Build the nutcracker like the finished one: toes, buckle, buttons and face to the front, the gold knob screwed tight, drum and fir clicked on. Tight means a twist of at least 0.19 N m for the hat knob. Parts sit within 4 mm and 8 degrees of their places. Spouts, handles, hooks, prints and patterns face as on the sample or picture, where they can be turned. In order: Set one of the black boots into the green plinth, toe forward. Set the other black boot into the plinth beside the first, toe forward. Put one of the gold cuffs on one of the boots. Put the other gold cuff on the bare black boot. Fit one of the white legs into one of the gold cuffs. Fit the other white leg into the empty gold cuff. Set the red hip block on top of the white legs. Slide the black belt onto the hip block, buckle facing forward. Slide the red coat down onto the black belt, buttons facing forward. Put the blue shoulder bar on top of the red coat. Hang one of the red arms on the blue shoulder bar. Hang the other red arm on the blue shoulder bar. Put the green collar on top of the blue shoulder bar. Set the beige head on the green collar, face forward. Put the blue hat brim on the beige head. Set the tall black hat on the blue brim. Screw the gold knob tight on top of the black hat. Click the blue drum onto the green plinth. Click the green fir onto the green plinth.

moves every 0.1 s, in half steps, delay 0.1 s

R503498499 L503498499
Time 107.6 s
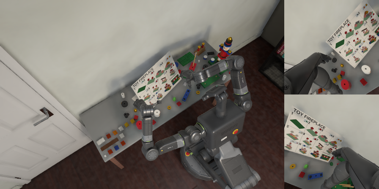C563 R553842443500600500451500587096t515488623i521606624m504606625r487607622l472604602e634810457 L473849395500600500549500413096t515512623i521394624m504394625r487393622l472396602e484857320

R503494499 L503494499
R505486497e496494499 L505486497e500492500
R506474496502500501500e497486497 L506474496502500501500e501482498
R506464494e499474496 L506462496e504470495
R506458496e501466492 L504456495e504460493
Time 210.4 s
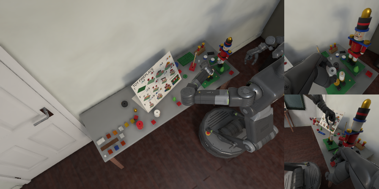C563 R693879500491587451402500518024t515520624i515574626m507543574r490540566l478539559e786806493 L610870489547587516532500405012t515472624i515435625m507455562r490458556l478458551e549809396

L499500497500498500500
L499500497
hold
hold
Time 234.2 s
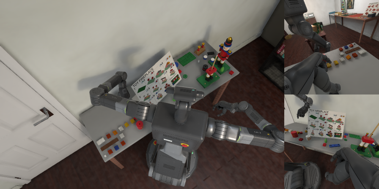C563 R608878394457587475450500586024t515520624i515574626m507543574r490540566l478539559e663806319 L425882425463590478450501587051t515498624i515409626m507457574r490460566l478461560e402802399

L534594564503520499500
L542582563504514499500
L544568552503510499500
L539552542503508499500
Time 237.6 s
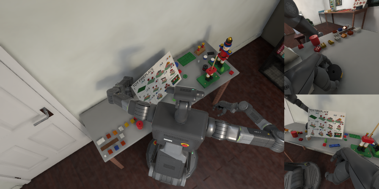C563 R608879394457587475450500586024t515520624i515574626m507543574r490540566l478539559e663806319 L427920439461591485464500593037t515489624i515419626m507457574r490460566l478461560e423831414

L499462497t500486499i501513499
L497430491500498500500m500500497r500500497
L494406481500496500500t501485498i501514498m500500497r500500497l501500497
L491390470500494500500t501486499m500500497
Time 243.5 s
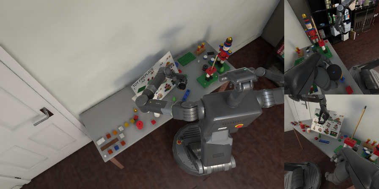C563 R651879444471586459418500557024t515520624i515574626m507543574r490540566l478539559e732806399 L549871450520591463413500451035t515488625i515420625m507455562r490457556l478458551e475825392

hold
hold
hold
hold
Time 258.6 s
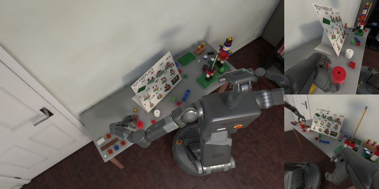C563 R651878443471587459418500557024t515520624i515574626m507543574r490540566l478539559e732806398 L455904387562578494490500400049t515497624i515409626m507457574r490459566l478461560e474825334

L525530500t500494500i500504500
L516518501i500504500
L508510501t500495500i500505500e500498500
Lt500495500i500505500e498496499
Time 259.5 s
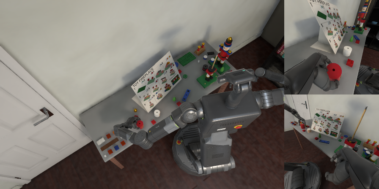C563 R651878443471587459418500557024t515520624i515574626m507543574r490540566l478539559e732806398 L460910387562579494490500400035t515488624i515418626m507457574r490459566l478461560e476828332

Lt501482498i501517498m500500497r500500497
Lt501480497i501520497m500500497l501500497
L506488508500502500500t501479497i502521497m500500497r500500497
L513468519501506498500t501478497i502521497m500500497r500500497l501500498
L527448539499514496500m500500497l500500498
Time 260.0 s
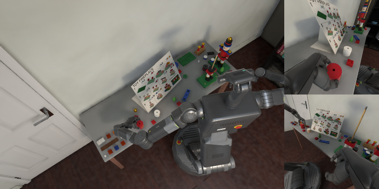C563 R651878443471587459418500557024t515520624i515574626m507543574r490540566l478539559e732806398 L461910387562579494490500401033t515486624i515420625m507457571r490460563l479461557e476828332

L548440560498520493500m500500497r500500497l500500498
L568444575498524493500e479466520
L582450578498522493500t502479496m500500497r500499497l500499498e480472523
L592454577498518493500e482474523
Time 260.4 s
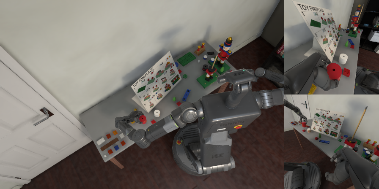C563 R651878443471587459418500557024t515520624i515574626m507543574r490540566l478539559e732806398 L469900396563576486478500402033t515486625i515419625m507457567r490460560l479460554e473822334

L596458572497512495500m500500497r500499497l500499498
L602458568499508496500
L601458565501506498500
L603460564501504498500m500499499r500499499l500499499e487484525
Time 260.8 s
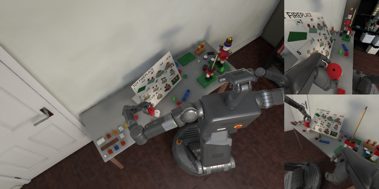C563 R651878443471587459418500557024t515520624i515574626m507543574r490540566l478539559e732806398 L487892410564574478469500405033t515486624i515419625m507457564r490459557l478459552e469818338

L603460566501504498500
L603460566
L600458567
L598456566501500503500
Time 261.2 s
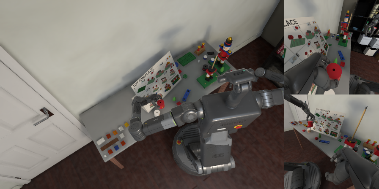C563 R651879443471587459418500557024t515520624i515574626m507543574r490540566l478539559e732806398 L507884422564573476465500406033t515486624i515419625m507456563r490458556l478458551e467816344

L596454568
L594452571
L593448575501498503500
L589448574503498503500
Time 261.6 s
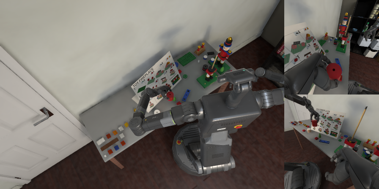C563 R651879443471587459418500557024t515520624i515574626m507543574r490540566l478539559e732806398 L526876435563574476465500406033t515486624i515419625m507456563r490458556l478458551e467820353

L587444575503498503500
L587442573503498503500
L585438575503500505500
L584438570501500504500
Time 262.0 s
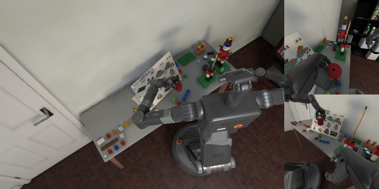C563 R651879443471587459418500557024t515520624i515574626m507543574r490540566l478539559e732806398 L543866450561576478465500406033t515486624i515419625m507456563r490458556l478458551e471830368

L584436570501500504500
L583434568503500505500
L582432565
L583430561501502503500
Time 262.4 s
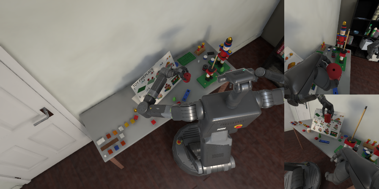C563 R651879443471587459418500557024t515520624i515574626m507543574r490540566l478539559e732806398 L560854464558578478465500406033t515486624i515419625m507456563r490458556l478458551e480836389

L584430559
L585428562502502501500
L585430562502502501500
L583428561502504501500
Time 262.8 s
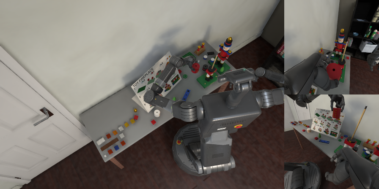C563 R651879443471587459418500557024t515520624i515574626m507543574r490540566l478539559e732806398 L576841476557579477463500407033t515486624i515419625m507456563r490458556l478458551e492835410

L582430559501504498500
L581430561501504498500
L578432557
L569438552500502500500
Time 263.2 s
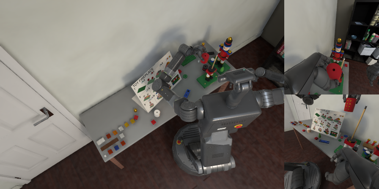C563 R651879443471587459418500557024t515520624i515574626m507543574r490540566l478539559e732806398 L593827489556579476461500408033t515486624i515419625m507456563r490458556l478458551e508827427

L558448542501502498500
L539464528
L517482512503500499500
hold
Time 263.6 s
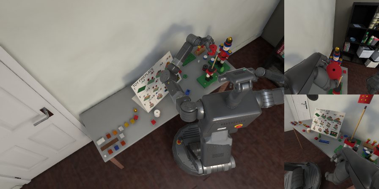C563 R651879443471587459418500557024t515520624i515574626m507543574r490540566l478539559e732806398 L605817498556579474459500409033t515486624i515419625m507456563r490458556l478458551e521818437

hold
hold
hold
L499496497
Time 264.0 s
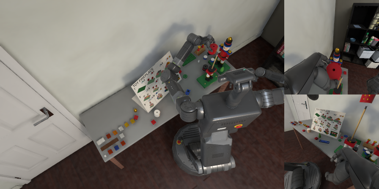C563 R651879443471587459418500557024t515520624i515574626m507543574r490540566l478539559e732806398 L605817498556579475459500409033t515486624i515419625m507456563r490458556l478458551e521818437

L497496497
L496494494
L494494494
hold
hold
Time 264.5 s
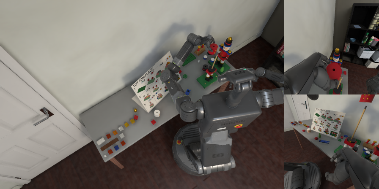C563 R651879443471587459418500557024t515520624i515574626m507543574r490540566l478539559e732806398 L605817498556579475459500409033t515486624i515419625m507456563r490458556l478458551e521818437

L499498497
hold
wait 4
L516496489497500503500
L536496480494500506500
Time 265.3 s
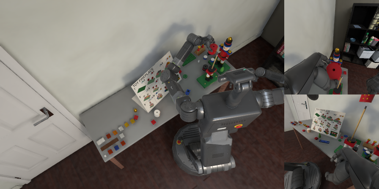C563 R651879443471587459418500557024t515520624i515574626m507543574r490540566l478539559e732806398 L605817498556579475459500409033t515486624i515419625m507456563r490458556l478458551e521818437

L548498476493500508500
L540500480493500508500
L531504483494500506500
L519504487496500505500
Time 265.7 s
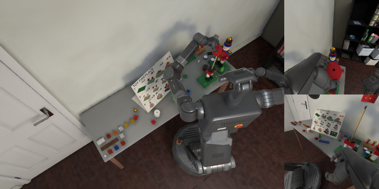C563 R651879443471587459418500557024t515520624i515574626m507543574r490540566l478539559e732806398 L614817494552580471459494409033t515486624i515419625m507456563r490458556l478458551e526816439

L509506492
L501508496
L499510497
L499510497
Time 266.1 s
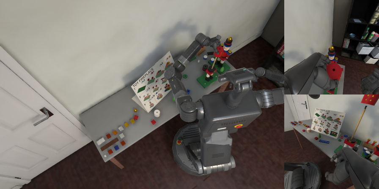C563 R651879443471587459418500557024t515520624i515574626m507543574r490540566l478539559e732806398 L616819493551581470459492409033t515486624i515419625m507456563r490458556l478458551e528815439

L497508497
L497508497
L497504497
hold
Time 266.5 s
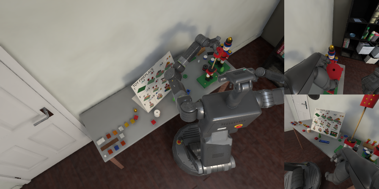C563 R651879443471587459418500557024t515520624i515574626m507543574r490540566l478539559e732806398 L616821493551581470459492409033t515486624i515419625m507456563r490458556l478458551e528817439

hold
L501502498
L500506500
L501512498
L499510497e496502499
